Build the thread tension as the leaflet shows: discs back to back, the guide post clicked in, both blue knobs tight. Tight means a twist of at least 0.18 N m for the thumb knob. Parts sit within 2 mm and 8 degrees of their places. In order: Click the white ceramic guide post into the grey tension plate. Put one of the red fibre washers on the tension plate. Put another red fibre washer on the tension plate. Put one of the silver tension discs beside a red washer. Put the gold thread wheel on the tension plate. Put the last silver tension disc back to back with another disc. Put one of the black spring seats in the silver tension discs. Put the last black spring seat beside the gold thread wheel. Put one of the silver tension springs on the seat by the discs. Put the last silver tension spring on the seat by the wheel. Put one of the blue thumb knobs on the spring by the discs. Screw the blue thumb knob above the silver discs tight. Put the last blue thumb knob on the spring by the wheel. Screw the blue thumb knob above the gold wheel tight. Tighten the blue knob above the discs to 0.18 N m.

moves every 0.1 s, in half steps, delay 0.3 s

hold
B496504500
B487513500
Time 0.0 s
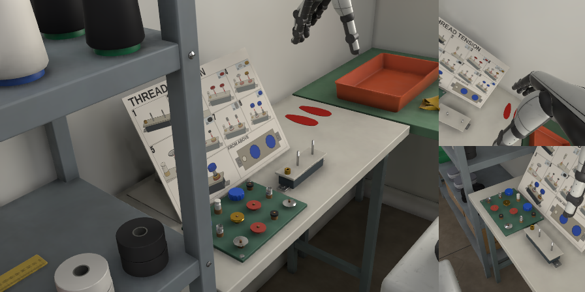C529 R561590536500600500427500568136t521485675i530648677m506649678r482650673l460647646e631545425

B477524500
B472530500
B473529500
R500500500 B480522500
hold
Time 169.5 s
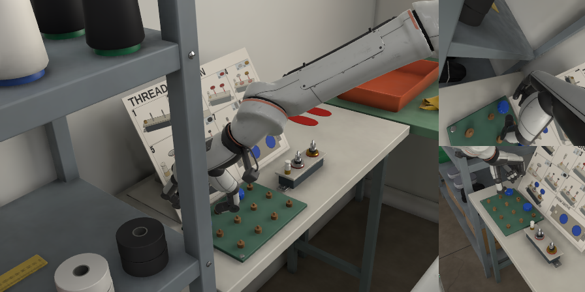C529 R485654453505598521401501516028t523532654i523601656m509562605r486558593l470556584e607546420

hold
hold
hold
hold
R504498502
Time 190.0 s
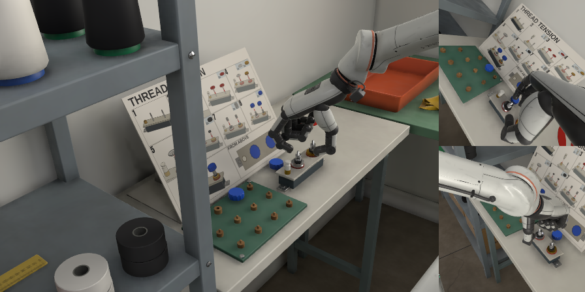C529 R544648501500600500405500532027t523533655i523601656m509562605r486557594l470556584e627544414

R454500503500494500500
R489500479500496500500
R502498468502496502500i500499500
R496498468502494502500
R486498471500494500500
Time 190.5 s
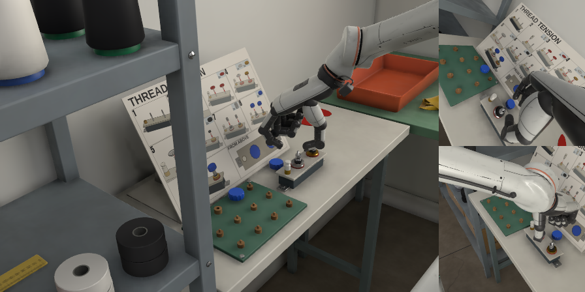C529 R539648506500600499404501527027t523533655i523601656m509562605r486557594l470556584e622544422

R487498477500494500500
R525500480500494500500
R563500484498494500500
R548498501498496502500
R513500521498496500500
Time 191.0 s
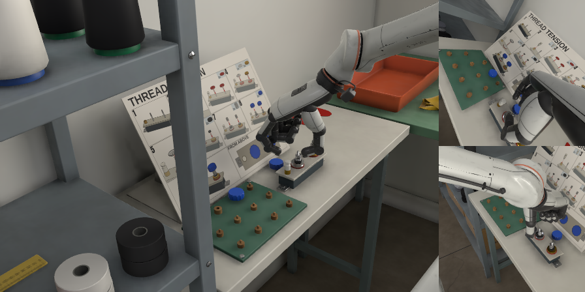C529 R536648498500600500402500521027t523533655i523600656m509562605r486557594l470556584e625544418

R496502530498494498500
R502500532500494498500
R514498529500494500500
R514498525500494500500
R475500518500496500500
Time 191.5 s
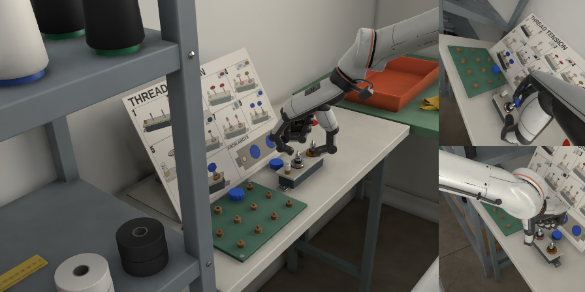C529 R544648499500600500401500517027t523533655i523600656m509562605r486557594l470556584e625544417

R437500510500496500500
R452500493500494500500
R491498479502494500500
R508498468502494502500
R502498466500494502500
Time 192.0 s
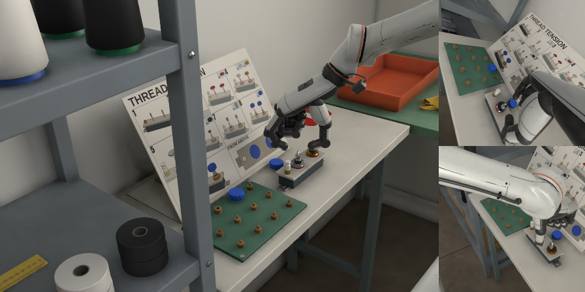C529 R539648506500600499401500511027t523533655i523600656m509562605r486557594l470556584e621545425

R490498471500496500500
R487500477500496500500
R510498503498494500500
R532498526498494500500
R528500524
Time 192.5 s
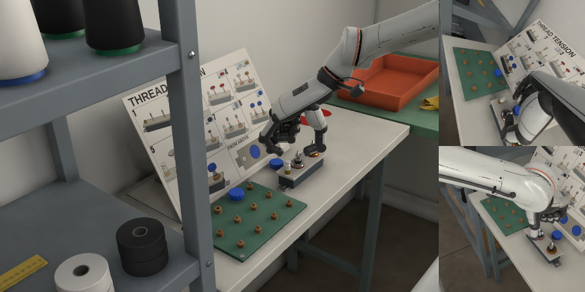C529 R538648499500600500400500506027t523533655i523600656m509562605r486557594l470556584e622544422

hold
R500500500
hold
Rt501505500i500497500
Rt501507500i501495500
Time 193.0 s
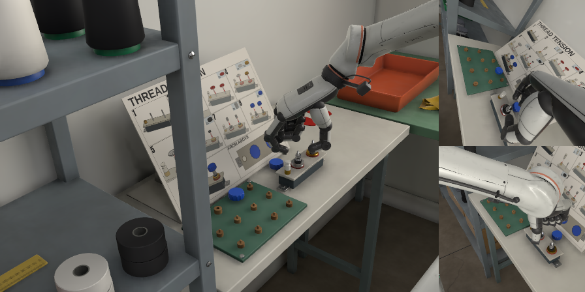C529 R541648501500600500400500502027t523533655i523600656m509562605r486557594l470556584e622544423

Ri501495500
Ri501495500
Rt500502500i500495500
Ri500495500
Rt500502500i500495500
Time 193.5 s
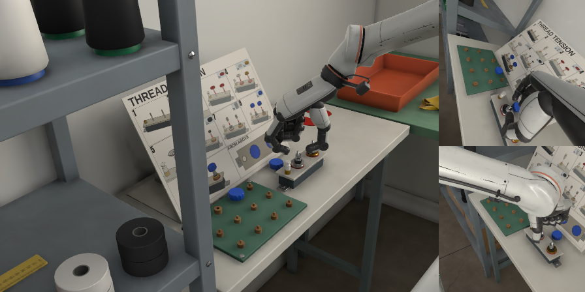C529 R541648501500600500400500502019t524539655i524596656m509562605r486557594l470556584e622544423

Rt501503500i501495500
Ri501495500
Rt500504500i500495500
Ri500495500
Rt500504500i501495500
